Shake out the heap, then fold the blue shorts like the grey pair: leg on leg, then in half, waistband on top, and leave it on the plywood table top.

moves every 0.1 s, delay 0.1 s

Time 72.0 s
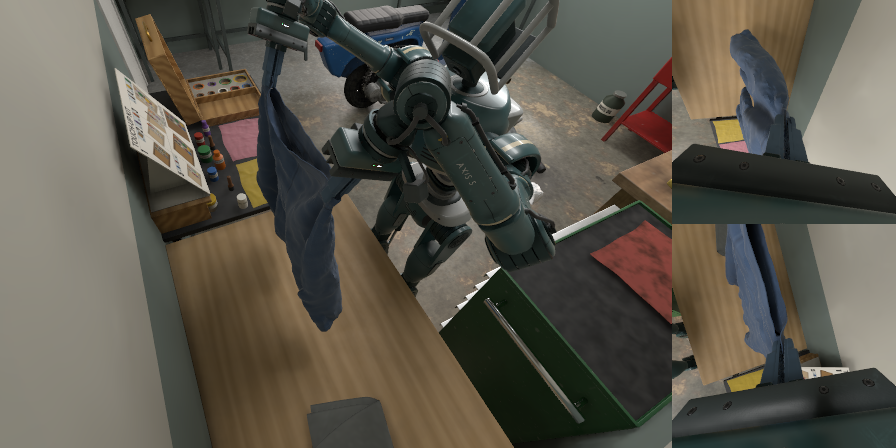C553 R470600413480584450417458464004e492599501 L502600339454589503417458464004e579605325

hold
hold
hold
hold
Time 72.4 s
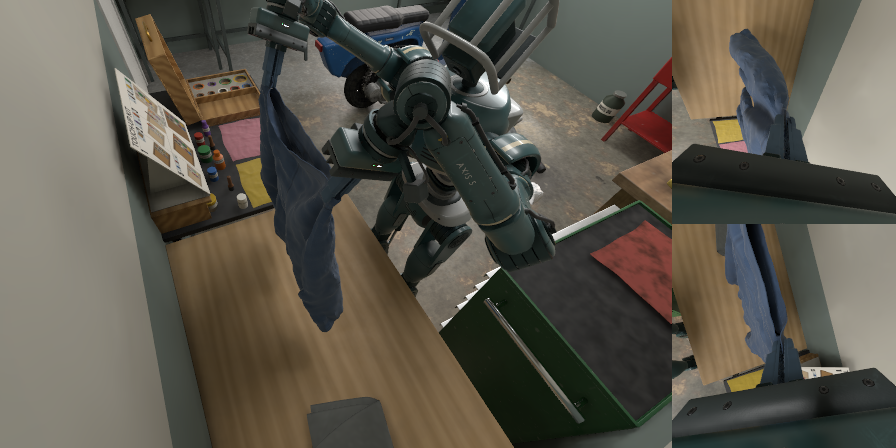C553 R470600413480584450417458464004e492599501 L502600339454589503417458464004e579605325

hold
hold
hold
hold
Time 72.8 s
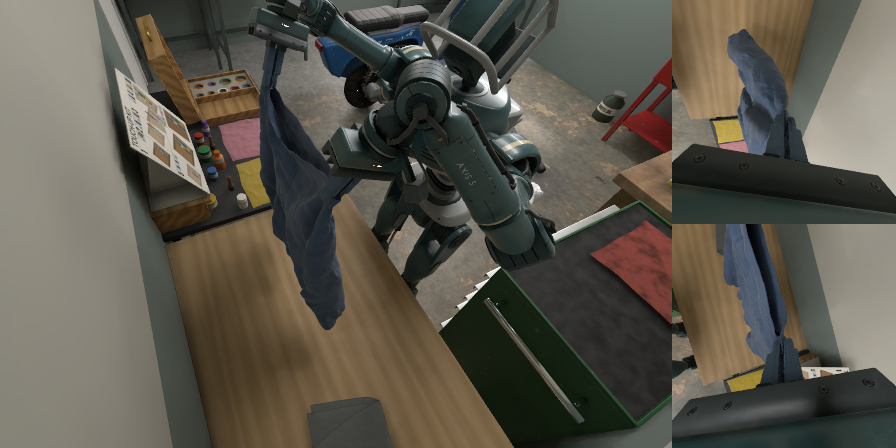C553 R470600413479584450417458464004e492599501 L502600339454589503417458464004e579605325

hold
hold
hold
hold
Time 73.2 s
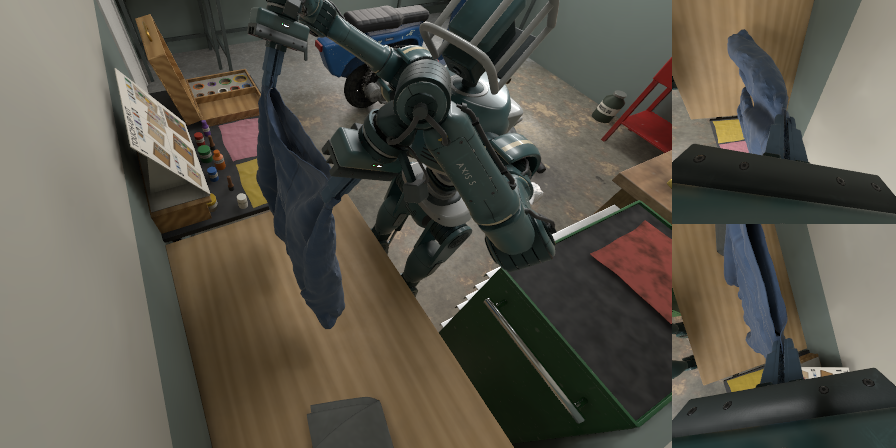C553 R470600413480584450417458464004e492599501 L502600339454589503417458464004e579605325

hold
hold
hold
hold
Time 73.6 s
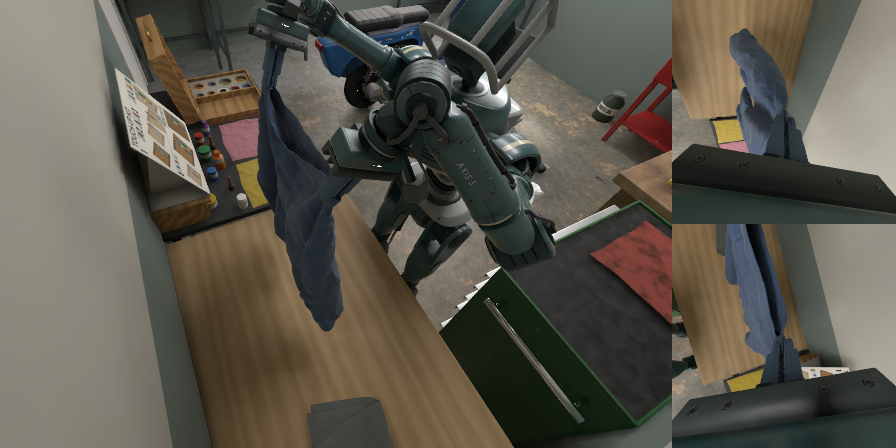C553 R470600413479584450417458464004e492599501 L502600339454589503417458464004e579605325

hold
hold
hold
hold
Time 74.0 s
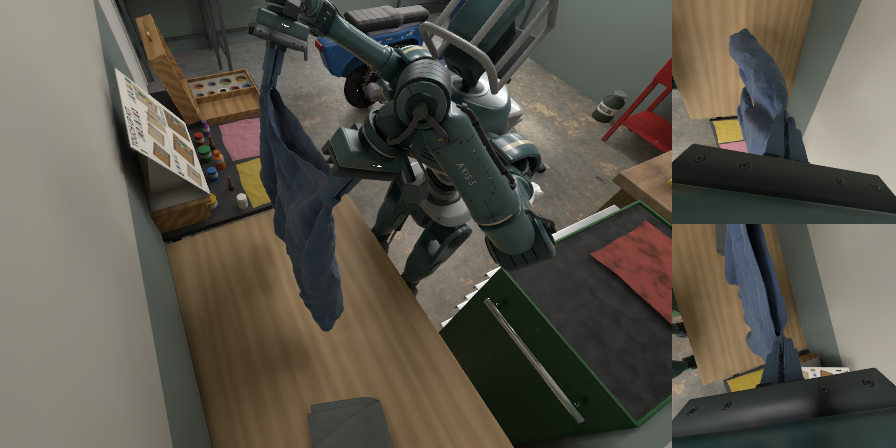C553 R470600413480584450417458464004e492599501 L502600339454589503417458464004e579605325

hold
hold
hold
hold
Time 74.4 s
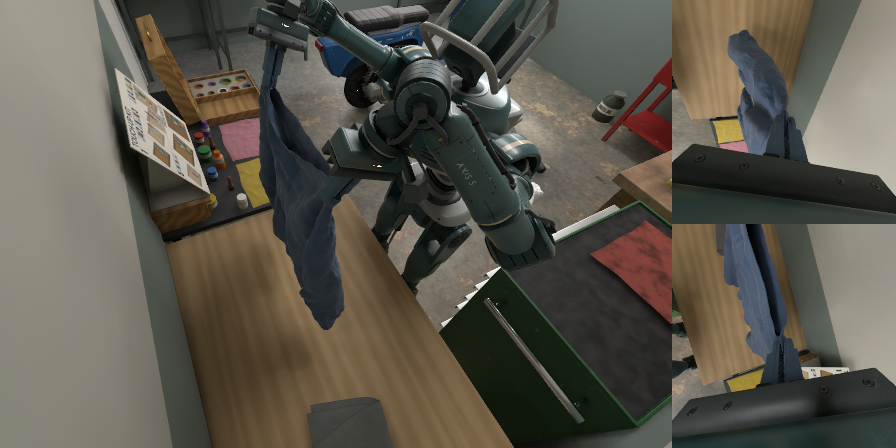C553 R470600413479584450417458464004e492599501 L502600339454589503417458464004e579605325

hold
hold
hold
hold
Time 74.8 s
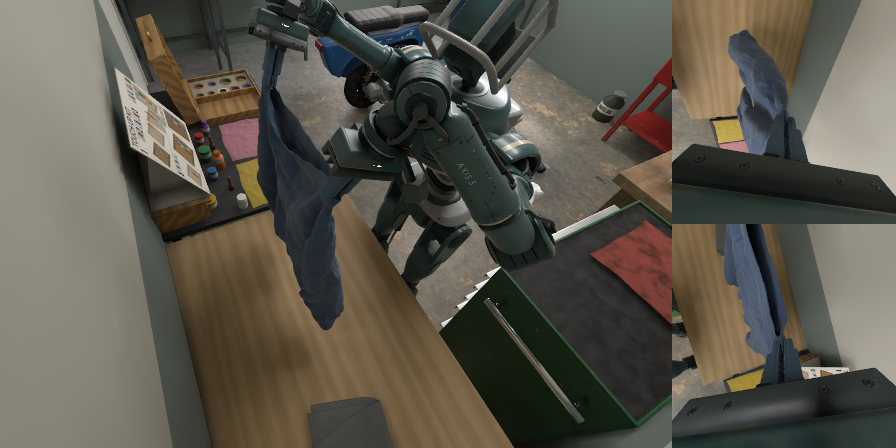C553 R470600413480584450417458464004e492599501 L502600339454589503417458464004e579605325

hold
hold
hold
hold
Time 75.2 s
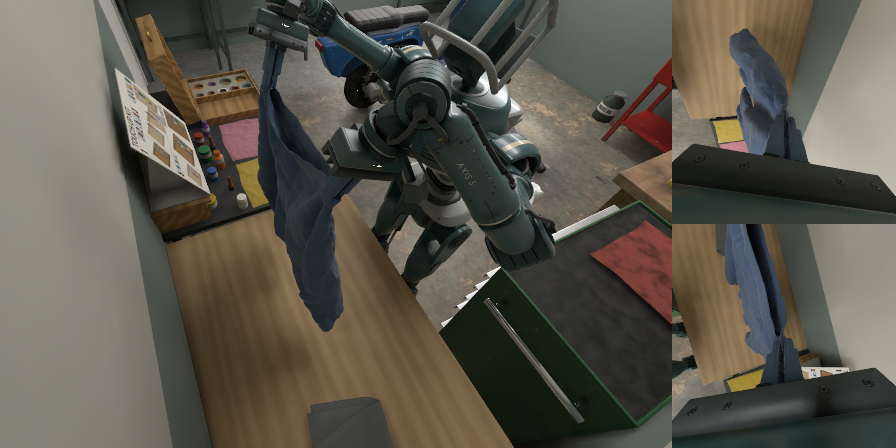C553 R470600413480584450417458464004e492599501 L502600339454589503417458464004e579605325

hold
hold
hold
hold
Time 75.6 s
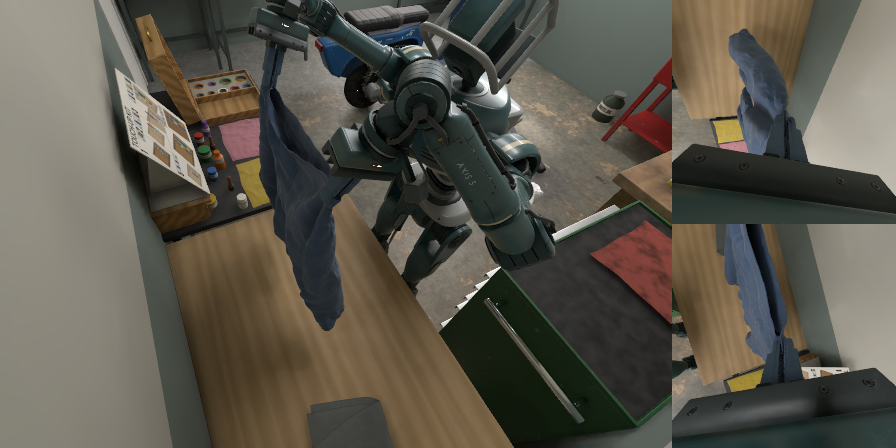C553 R470600413480584450417458464004e492599501 L502600339454589503417458464004e579605325

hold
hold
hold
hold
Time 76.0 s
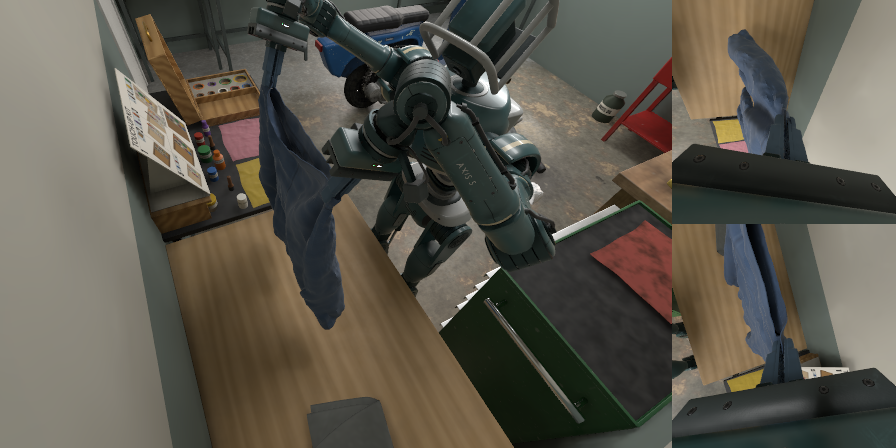C553 R470600413479584450417458464004e492599501 L502600339454589503417458464004e579605325

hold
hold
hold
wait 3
R497499499499500503500 L498498499498500503500
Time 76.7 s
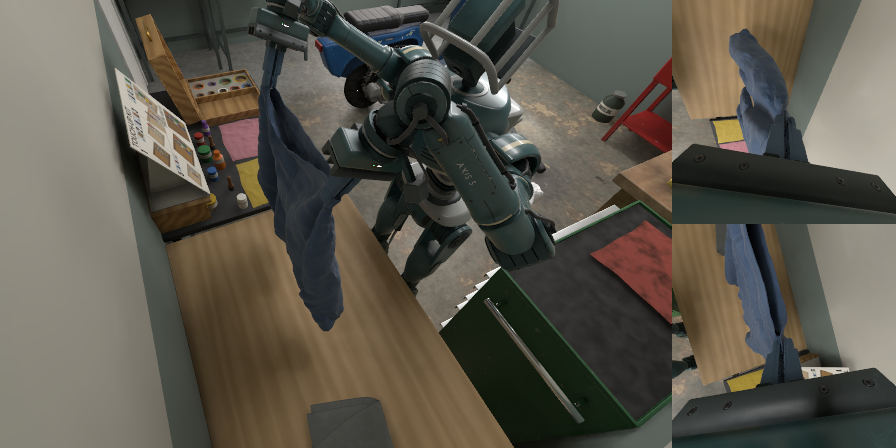C553 R470600413480584450417458464004e492599501 L502600339454589503417458464004e579605325

R494497499498500507500 L495497497497500506500
R492496499496500509500 L493496495496500509500
R490495498495500511500 L491496493496500511500
R489496498495500512500 L490496493495500512500
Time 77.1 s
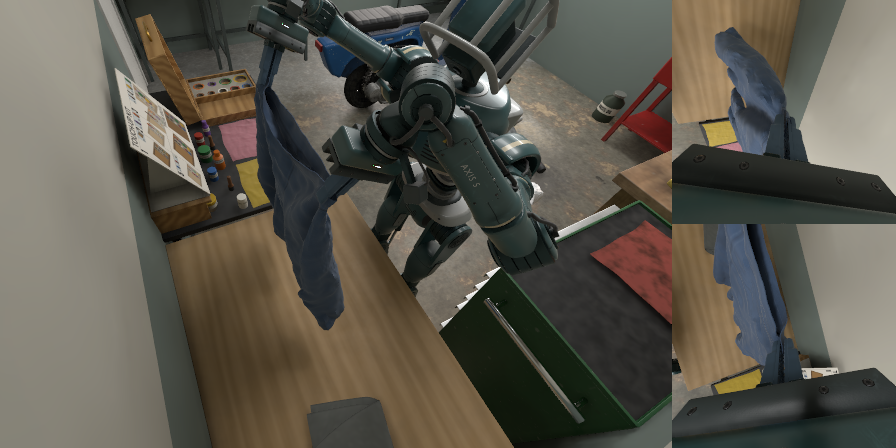C553 R467599413472580446421449466004e492600502 L500599337446584499421449466004e580606324

R488496498496500512500 L490496493495500512500
R490496498496500510500 L492496494496500510500
R491492498497500507500 L493492494497500508500
R484471495498500504500 L486470492
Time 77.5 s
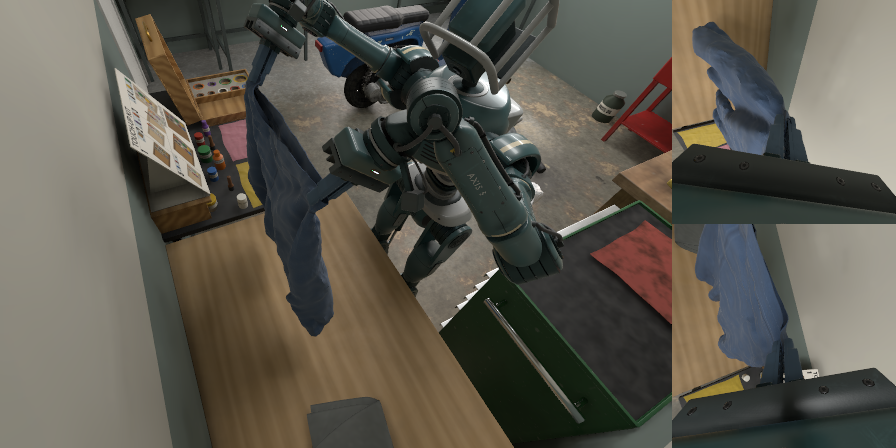C553 R463597412460571442430435470004e491602506 L496598335434574493430435469004e583609321

R478452493 L480451490
R484462495 L485462494
R496490500 L497490499499500500500
R512523505e496510520 L512524504e517516485
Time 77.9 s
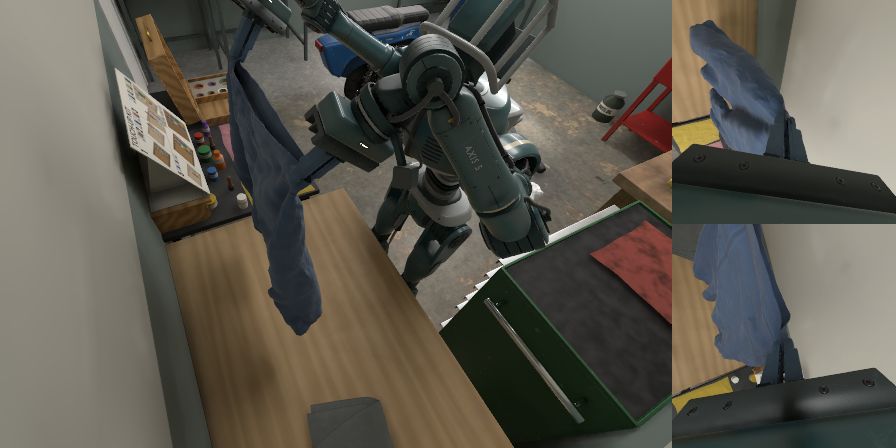C553 R456584409459569441431434470004e494595498 L490584332432573493431434470004e576601328

R524550510 L524550509e534535471
R530564513 L530565512e541541470
R527556512 L527556511
R516532507 L516532507
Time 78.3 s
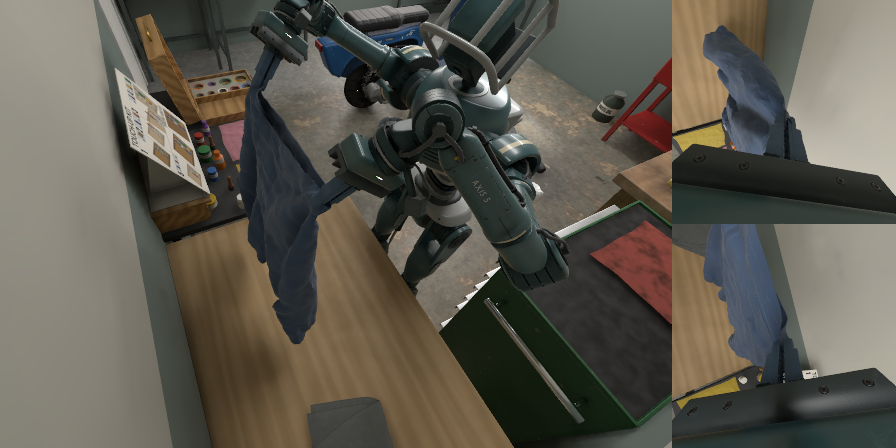C553 R466603413458569441432433471004e491603509 L499604336432572492432433471004e587612319

R501501501 L502501501
R485469495 L486470494
R475447491 L476448489
R471438489 L472439488
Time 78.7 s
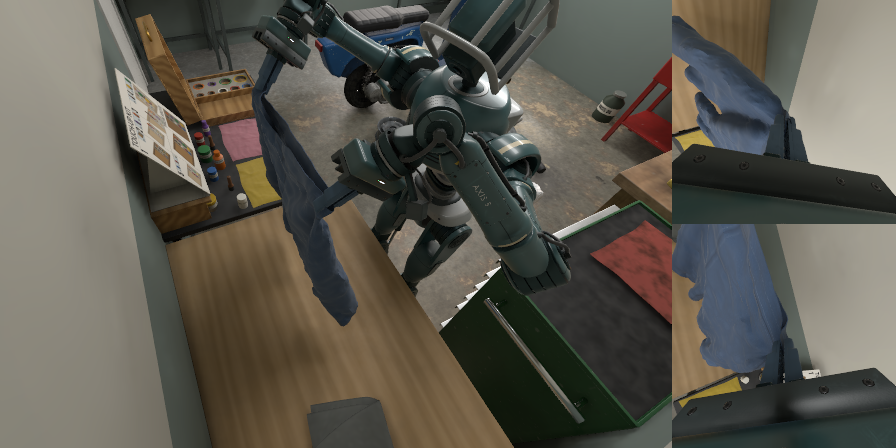C553 R464599412458569441432433471004e491604511 L497600335432573493432433470004e588613319

R477450492 L478450490
R488473496 L489473494
R502504501 L503504499e507502496
R516535507 L517536505
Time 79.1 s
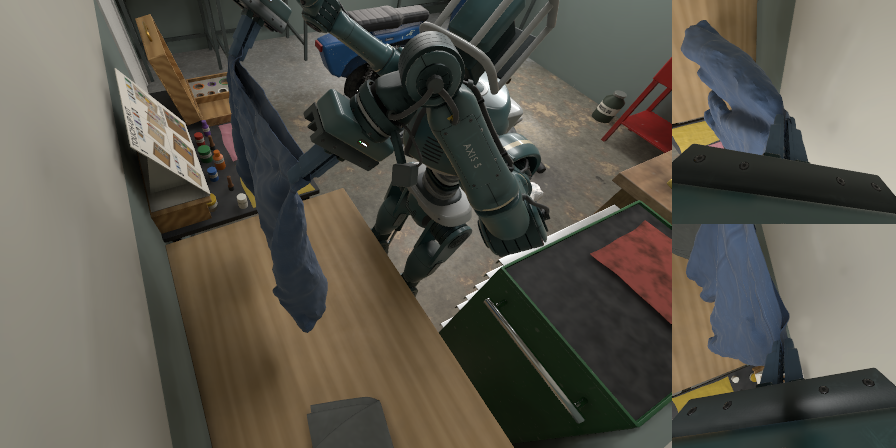C553 R457584409459569441431434470004e495595498 L490584332432573493431434471004e575601329

R526556511 L526556510
R530564513 L530563512
R523548510 L524548510501500500500
R512524506 L513524505
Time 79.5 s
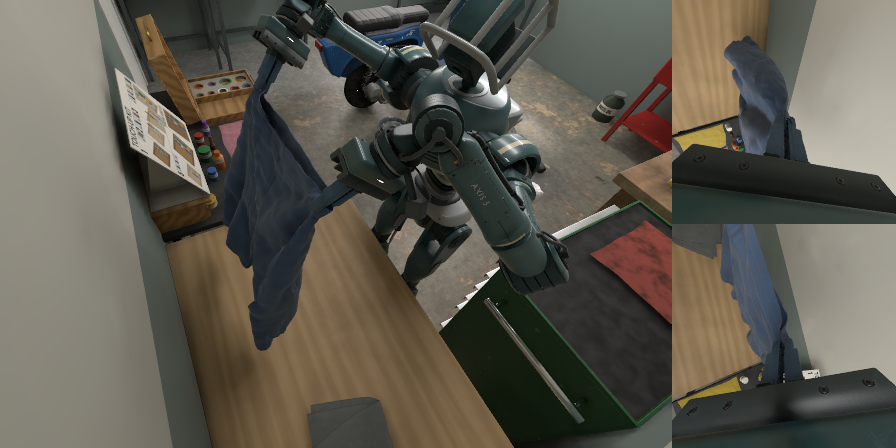C553 R466605413458569441432433471004e491605510 L500605336432573492432433471004e587613319

R496491499e502493497 L496490498
R481462493e505478480 L482461492
R473442490 L474443489
R472438490 L473440487e466459529
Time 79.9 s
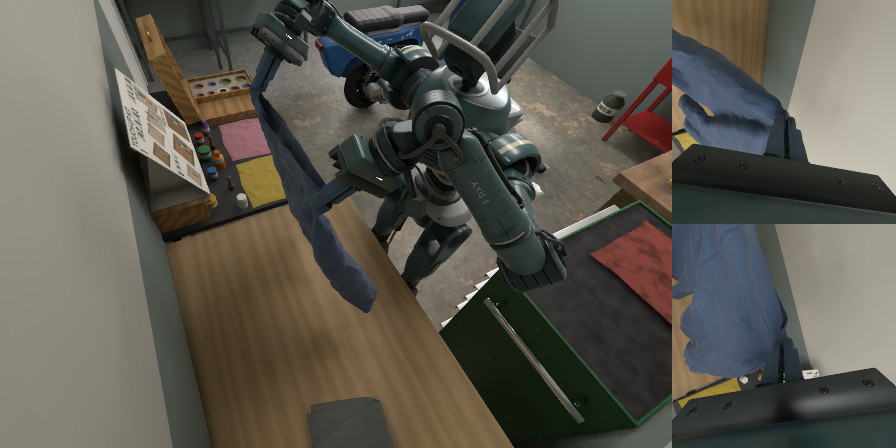C553 R463598412458569441432433470004e491603510 L496598335432573493432433470004e586613319

R480455493 L481456490e478468524
L493481495
R506515503 L507515501
R519543508 L520543507
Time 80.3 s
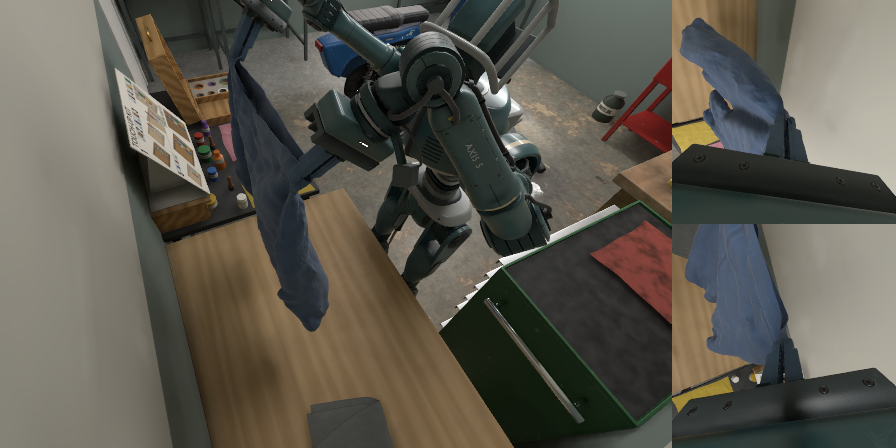C553 R457584409459569441432434470004e495594498 L490584332432573493431434470004e576600328

R527560512 L528560510
R530561513 L529561512
R521541509 L521541509
R508515504 L508515503
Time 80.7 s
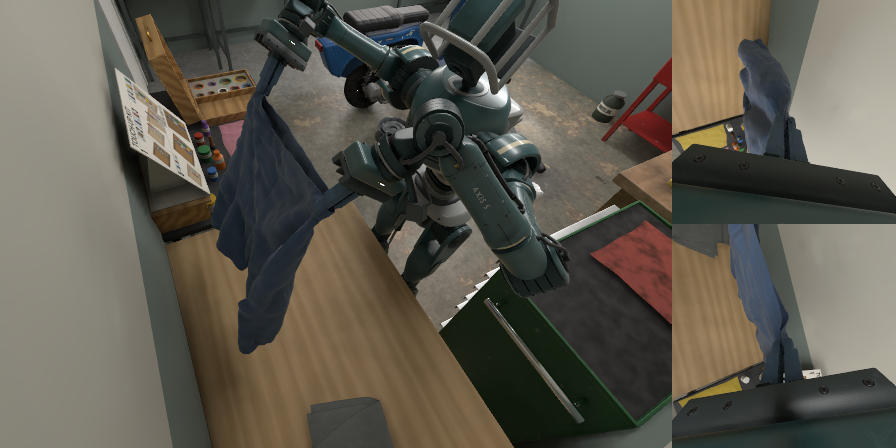C553 R467606414458569441432433471004e491605511 L500607336432573492432433470004e588615318

R491488497 L492488496e494491504
R480471492 L481472491
R481476493 L482475492
R489490496 L490490495
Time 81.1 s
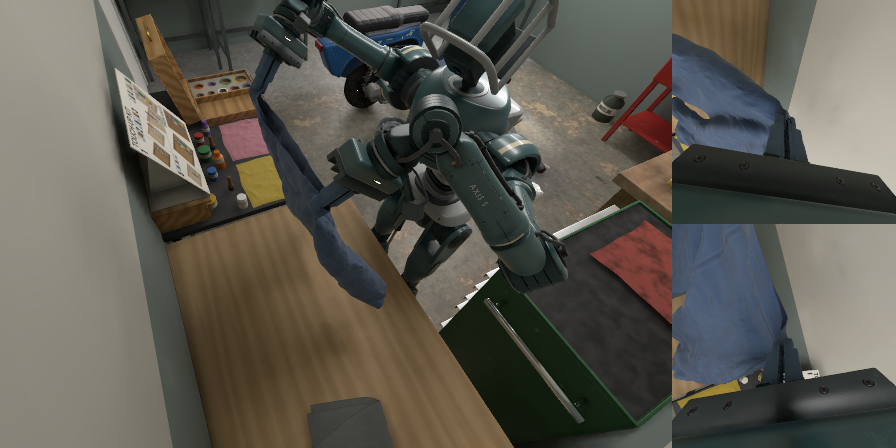C553 R463600412458569441432433470004e491604509 L496601335432573493432433470004e587613319

L497498497
hold
R500500501
hold
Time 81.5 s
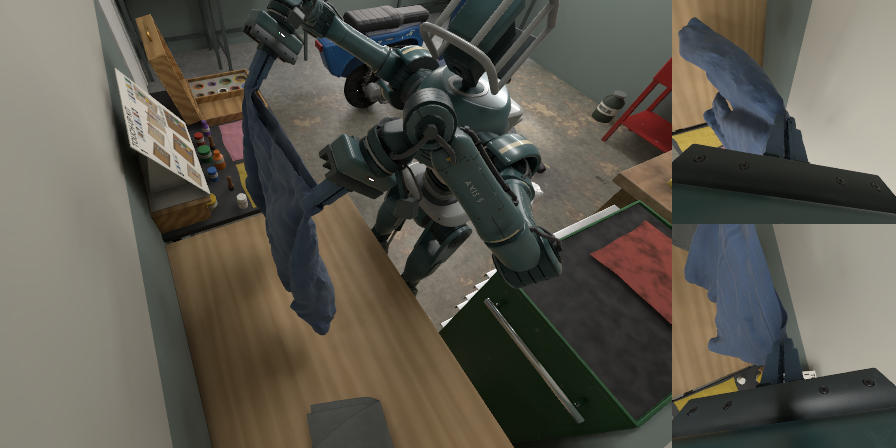C553 R461600411458569441432433470004e491603507 L495600334432573493432433470004e584611321

hold
hold
hold
hold
